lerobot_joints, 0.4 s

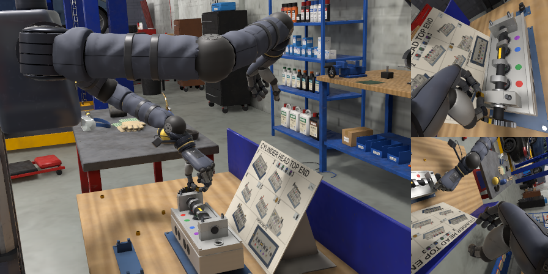R joints 84 26 -75 68 109 -70 -82, 641 -50 1234, 37 12 -92, -38 92 -4, 44, tips 15 17 124, 21 76 126, 4 76 125, -12 77 122, -27 78 110. L joints 48 44 -83 95 61 -34 -7, 476 114 927, 0 0 -100, -50 86 0, 2, tips 18 -34 106, 18 -57 108, 7 -44 66, -10 -40 59, -21 -39 54. Torso joints 902. Base. Camera 54 -1274 1452, 30 92 -23, 95 -32 -5
{"right_j1.pos": 84.2, "right_j2.pos": 25.6, "right_j3.pos": -75.0, "right_j4.pos": 68.0, "right_j5.pos": 108.6, "right_j6.pos": -69.7, "right_j7.pos": -82.5, "right_grip.pos": 46, "right_thumb_x.pos": 14.7, "right_thumb_y.pos": 16.8, "right_thumb_z.pos": 124.0, "right_index_x.pos": 21.1, "right_index_y.pos": 76.4, "right_index_z.pos": 125.7, "right_middle_x.pos": 3.6, "right_middle_y.pos": 75.9, "right_middle_z.pos": 124.9, "right_ring_x.pos": -12.2, "right_ring_y.pos": 76.9, "right_ring_z.pos": 121.9, "right_little_x.pos": -27.1, "right_little_y.pos": 78.5, "right_little_z.pos": 109.6, "left_j1.pos": 47.5, "left_j2.pos": 44.0, "left_j3.pos": -82.9, "left_j4.pos": 95.5, "left_j5.pos": 61.5, "left_j6.pos": -34.3, "left_j7.pos": -7.5, "left_grip.pos": 2, "left_thumb_x.pos": 17.7, "left_thumb_y.pos": -33.8, "left_thumb_z.pos": 106.1, "left_index_x.pos": 18.3, "left_index_y.pos": -57.5, "left_index_z.pos": 108.2, "left_middle_x.pos": 6.6, "left_middle_y.pos": -43.6, "left_middle_z.pos": 66.4, "left_ring_x.pos": -9.9, "left_ring_y.pos": -40.1, "left_ring_z.pos": 59.1, "left_little_x.pos": -21.2, "left_little_y.pos": -39.5, "left_little_z.pos": 54.0, "t1.pos": 901.6, "forward.pos": 0.0, "left.pos": 0.0, "turn_left.pos": 0.0}

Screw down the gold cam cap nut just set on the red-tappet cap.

{"right_j1.pos": 84.2, "right_j2.pos": 25.4, "right_j3.pos": -75.1, "right_j4.pos": 67.9, "right_j5.pos": 108.6, "right_j6.pos": -69.8, "right_j7.pos": -82.5, "right_grip.pos": 46, "right_thumb_x.pos": 14.6, "right_thumb_y.pos": 16.3, "right_thumb_z.pos": 124.0, "right_index_x.pos": 21.1, "right_index_y.pos": 77.2, "right_index_z.pos": 125.7, "right_middle_x.pos": 3.6, "right_middle_y.pos": 76.6, "right_middle_z.pos": 125.3, "right_ring_x.pos": -12.2, "right_ring_y.pos": 76.2, "right_ring_z.pos": 121.9, "right_little_x.pos": -27.1, "right_little_y.pos": 78.6, "right_little_z.pos": 109.6, "left_j1.pos": 53.5, "left_j2.pos": 37.8, "left_j3.pos": -84.7, "left_j4.pos": 81.1, "left_j5.pos": 99.7, "left_j6.pos": -48.7, "left_j7.pos": -67.2, "left_grip.pos": 0, "left_thumb_x.pos": 18.1, "left_thumb_y.pos": -42.1, "left_thumb_z.pos": 102.0, "left_index_x.pos": 20.5, "left_index_y.pos": -47.7, "left_index_z.pos": 102.8, "left_middle_x.pos": 6.6, "left_middle_y.pos": -44.1, "left_middle_z.pos": 63.8, "left_ring_x.pos": -9.8, "left_ring_y.pos": -41.4, "left_ring_z.pos": 56.5, "left_little_x.pos": -21.5, "left_little_y.pos": -41.3, "left_little_z.pos": 50.9, "t1.pos": 901.6, "forward.pos": 0.0, "left.pos": 0.1, "turn_left.pos": 0.0}
